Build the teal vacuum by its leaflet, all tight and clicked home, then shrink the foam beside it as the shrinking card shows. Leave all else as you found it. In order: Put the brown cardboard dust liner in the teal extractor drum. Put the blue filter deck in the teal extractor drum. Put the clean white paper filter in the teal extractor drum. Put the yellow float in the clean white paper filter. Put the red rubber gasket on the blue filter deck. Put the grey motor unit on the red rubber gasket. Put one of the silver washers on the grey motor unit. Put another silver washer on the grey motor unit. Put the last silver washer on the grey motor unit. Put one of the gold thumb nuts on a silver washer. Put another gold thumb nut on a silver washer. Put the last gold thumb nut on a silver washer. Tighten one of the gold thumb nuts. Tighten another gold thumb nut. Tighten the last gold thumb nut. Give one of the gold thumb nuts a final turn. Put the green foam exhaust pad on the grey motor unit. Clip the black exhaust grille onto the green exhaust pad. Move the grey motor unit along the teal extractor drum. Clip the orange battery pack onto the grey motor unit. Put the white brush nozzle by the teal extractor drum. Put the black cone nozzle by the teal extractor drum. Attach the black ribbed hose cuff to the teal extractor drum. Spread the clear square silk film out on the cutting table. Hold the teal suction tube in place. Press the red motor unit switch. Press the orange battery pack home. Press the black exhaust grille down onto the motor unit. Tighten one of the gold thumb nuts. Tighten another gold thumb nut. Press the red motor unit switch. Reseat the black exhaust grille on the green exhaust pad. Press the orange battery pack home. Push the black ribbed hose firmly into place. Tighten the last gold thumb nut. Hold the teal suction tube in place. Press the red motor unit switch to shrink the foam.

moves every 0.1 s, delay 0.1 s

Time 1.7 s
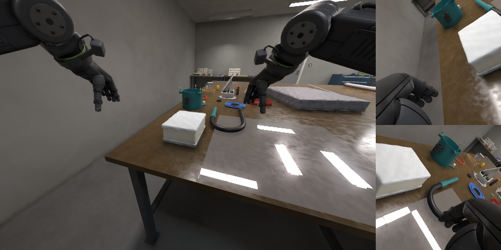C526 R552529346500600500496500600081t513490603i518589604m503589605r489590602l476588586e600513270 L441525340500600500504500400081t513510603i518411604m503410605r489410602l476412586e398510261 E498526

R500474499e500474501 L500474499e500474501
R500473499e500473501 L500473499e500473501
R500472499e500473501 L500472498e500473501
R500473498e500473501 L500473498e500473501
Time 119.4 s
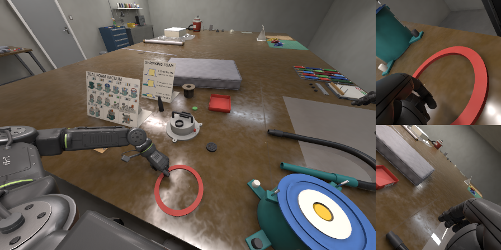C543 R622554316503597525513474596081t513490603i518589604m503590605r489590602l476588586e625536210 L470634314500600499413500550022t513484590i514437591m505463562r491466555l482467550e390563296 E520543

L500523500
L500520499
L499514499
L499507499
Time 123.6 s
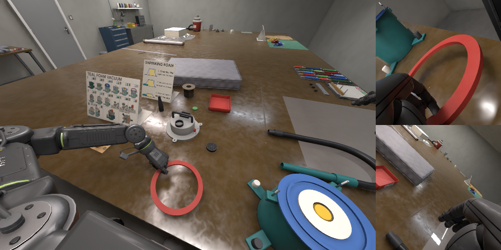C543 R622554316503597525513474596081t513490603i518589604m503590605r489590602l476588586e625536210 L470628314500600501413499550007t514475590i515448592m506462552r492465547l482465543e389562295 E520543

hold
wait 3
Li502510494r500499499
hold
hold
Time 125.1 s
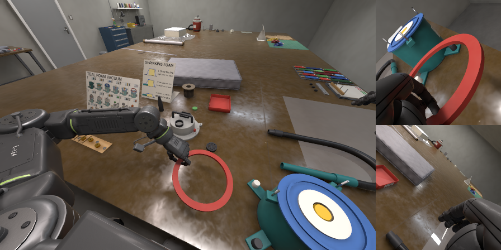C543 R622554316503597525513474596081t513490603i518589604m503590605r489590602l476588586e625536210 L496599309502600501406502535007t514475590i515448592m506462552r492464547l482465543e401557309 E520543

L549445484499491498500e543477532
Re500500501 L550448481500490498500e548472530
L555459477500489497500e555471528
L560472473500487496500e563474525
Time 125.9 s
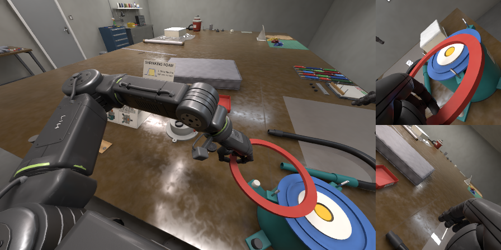C543 R622554316503597525513474596081t513490603i518589604m503590605r489590602l476588586e625536209 L533577294505600503400505509007t514475590i515448592m506462552r492464547l482465543e436541325 E520543

L559492454501482495500
L556492451500482495500t503492497
L553492447500482495500e582467469
L548492448501483495500e573458459
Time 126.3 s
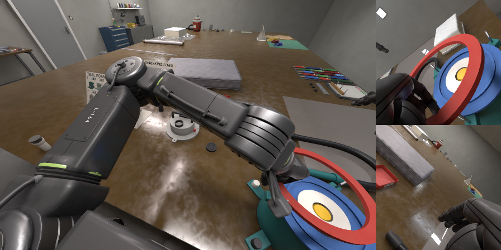C543 R622554316503597525513474596081t513490603i518589604m503590605r489590602l476588586e624536210 L553575278508600505401508488007t514475590i515448592m506462552r492464547l482465543e465534324 E520543

L533495462501488496500e549465465
hold
L503499494500497498500
hold
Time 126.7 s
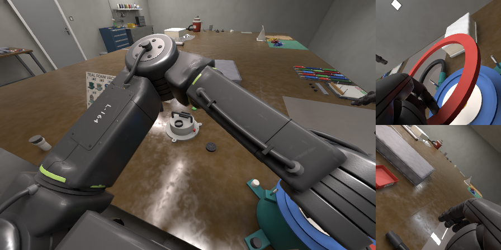C543 R622554316503597526513474596081t513490603i518589604m503590605r489590602l476588586e624536211 L564573267510599507404512475007t515475590i515449591m506462552r492464547l482465543e484522313 E520543

L498499501
hold
hold
hold
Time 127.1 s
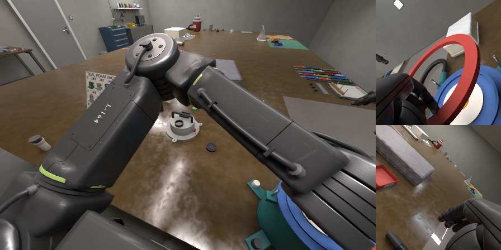C543 R622554316503597525513474596081t513490603i518589604m503590605r489590602l476588586e624536210 L564573266511599507404512474007t515475590i515449591m506462552r492464547l482465543e485522312 E520543

hold
L498498500
hold
hold
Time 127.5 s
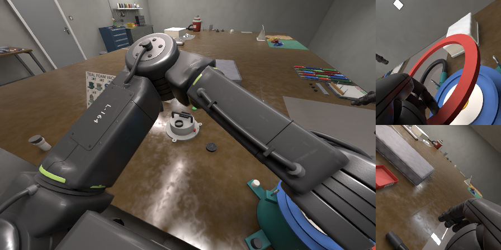C543 R622554316503597525513474596081t513490603i518589604m503590605r489590602l476588586e624536210 L564573266511599507404512474007t515475590i515449591m506462552r492464547l482465543e485522312 E520543

hold
E497500
E481500
E452500
E419500
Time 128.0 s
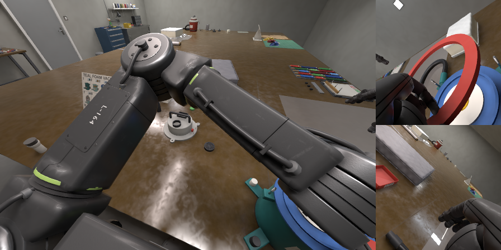C543 R618554321502597526509474596081t513490603i518589604m503590605r489590602l476588586e625536215 L563573269511599507405512470007t515475590i515449591m506462552r492464547l482465543e481522311 E517543

E394500
E383500
Lt501492497i502511493 E391500
E416500
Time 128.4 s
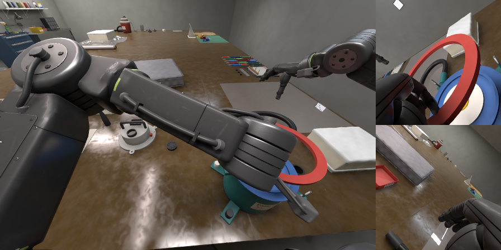C543 R567554363491597524467474591081t513490603i518589604m503590605r489590602l476588586e619536270 L539573293506599511427512433007t515475590i515449591m506462552r492464547l482465543e447522295 E492543

Lt501491498 E451500
hold
hold
hold
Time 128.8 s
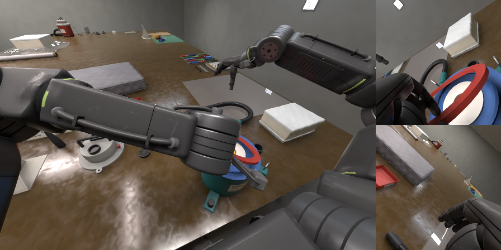C543 R535554375486597521447474581081t513490603i518589604m503590605r489590602l476588586e606536296 L524573300504599512444512418005t516473589i515448592m506462552r492464547l482465543e434522282 E479543

Lt500494499i503512491
hold
hold
L500503497507500494500e498498498
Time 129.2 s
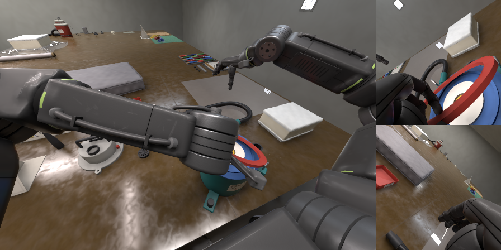C543 R535554375486597521447474581081t513490603i518589604m503590605r489590602l476588586e606536297 L524573300504599512444512418005t515473590i518448593m506462552r492464547l482465543e434522282 E479543

L501507495514500487500
L501509493519500482500
L501509493519501482500
L501506494513501487500
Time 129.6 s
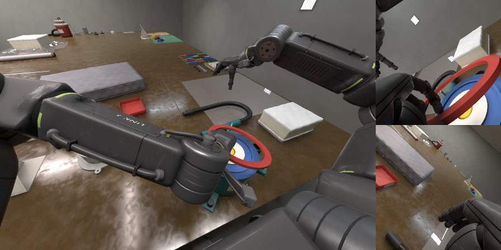C543 R535554375486597521447474581081t513490603i518589604m503590605r489590602l476588586e606536297 L525575300517595528448532421005t515473590i519449593m506462552r492464547l482465543e432523282 E479543

L501503496
L501501497502500497500
hold
hold
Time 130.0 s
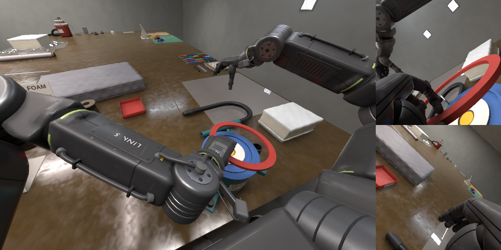C543 R535554375486597521447474581081t513490603i518589604m503590605r489590602l476588586e606536297 L525576299525590535451543425005t515473590i519449593m506462552r492464547l482465543e431528284 E479543

hold
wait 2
L499499499
L498499499t502494499
hold
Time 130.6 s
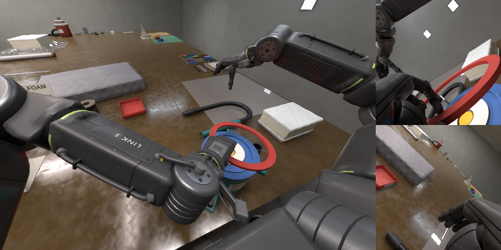C543 R535554375486597521447474581081t513490603i518589604m503590605r489590602l476588586e606536297 L525576299526590535451543424005t515473590i519449593m506462552r492464547l482465543e431528284 E479543

hold
L499499498
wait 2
L499499499
L499499500 B498500500
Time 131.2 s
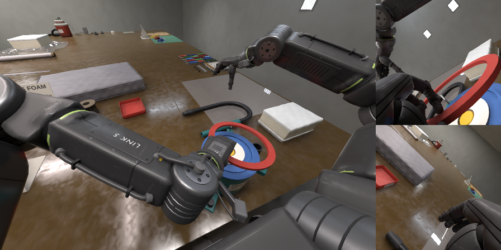C543 R535554375486597521447474581081t513490603i518589604m503590605r489590602l476588586e606536297 L525576299526590535451543424005t515473590i519448593m506462552r492464547l482465543e431528284 E479543

L498499502 B496500500
L497499503 B495500500
L497499505 B493500500
L496499509 B491501500
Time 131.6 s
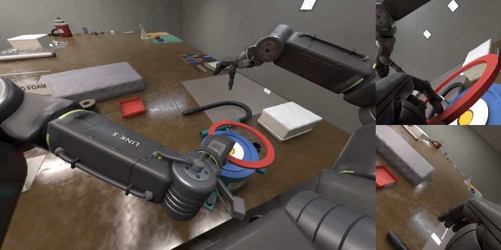C543 R535554375486597521447474581081t513490603i518589604m503590605r489590602l476588586e606536297 L525576300526590535451543424005t515473590i519448593m506462552r492464547l482465543e430528284 E479543

L495499510e493500498 B490501500
L494499511e492500498 B489500500
L494499513e492500498 B488500500
L495499515 B486501500
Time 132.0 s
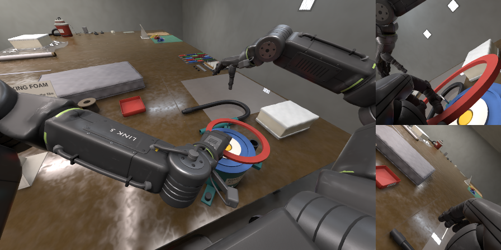C543 R535554375486597521447474581081t513490603i518589604m503590605r489590602l476588586e606536296 L523577305526590535451543424005t515473590i519448593m506462552r492464547l482465543e427529283 E479543

L493499516 B485501500
L492498516 B485501500
L492499517 B485500500
L492499519 B484500500
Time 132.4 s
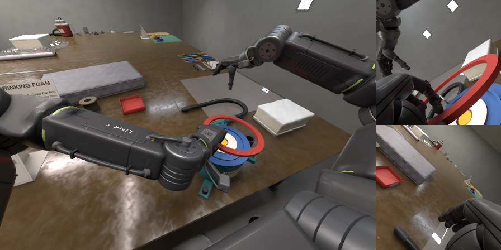C543 R535554375486597521447474581081t513490603i518589604m503590605r489590602l476588586e606536297 L521577310525590535451543424005t515473590i519448593m506462552r492464547l482465543e424529284 E479543

L493499519 B484501500
L493499518e494502498 B484501500
L492499517e495501498 B484501500
L493499517e495501498 B484501500
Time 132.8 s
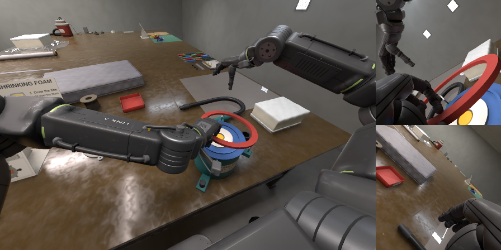C543 R535554375486597521447474581081t513490603i518589604m503590605r489590602l476588586e606536296 L518577318525590535451543424005t515473590i519448593m506462552r492464547l482465543e421530282 E479543

L493499516501500499500e496500498 B485500500
L494499516e496502499 B486500500
L494499515e497501499 B488501500
L494499513e497503500 B489501500
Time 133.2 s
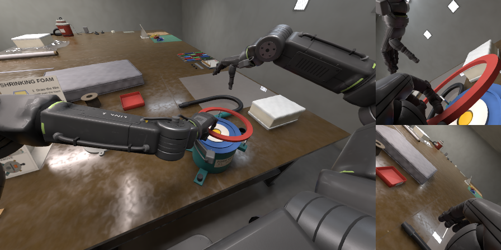C543 R535554375486597521447474581081t513490603i518589604m503590605r489590602l476588586e606536297 L517576324526590535451544425005t515473590i519448593m506462552r492464547l482465543e420530282 E479543

L493499511 B490500500
L495499509 B491500500
L497499507 B493500500
L498499506 B495500500
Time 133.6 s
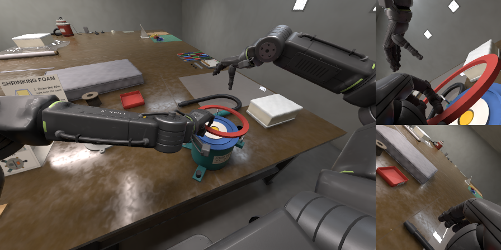C543 R535554375486597521447474581081t513490603i518589604m503590605r489590602l476588586e606536297 L515577328526590535451544425005t515473590i519448593m506462552r492464547l482465543e419531282 E479543

L497499504 B496500500
L498499502
hold
hold
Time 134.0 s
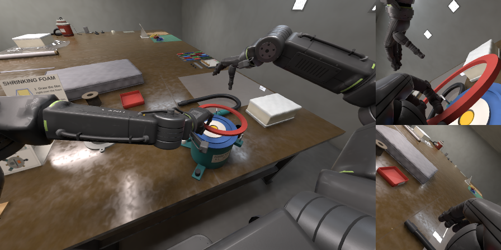C543 R535554375486597521447474581081t513490603i518589604m503590605r489590602l476588586e606536297 L515577329526590535451544425005t515473590i519448593m506462552r492464547l482465543e419531281 E479543

hold
hold
L499500498501499499500
L499507498503495497500
